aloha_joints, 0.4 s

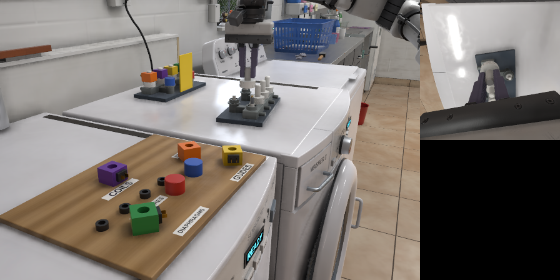R joints 73 104 -75 102 -73 101 -69, 687 -157 137, -1 1 -100, 98 22 0, 15. Torso joints 689. Base. Camera 342 712 317, 43 -83 -36, -89 -46 0
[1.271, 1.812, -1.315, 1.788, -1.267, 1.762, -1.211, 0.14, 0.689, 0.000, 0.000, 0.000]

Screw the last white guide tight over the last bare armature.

[1.321, 1.819, -1.355, 1.786, -1.274, 1.729, -1.456, 0.06, 0.690, 0.000, 0.000, 0.000]
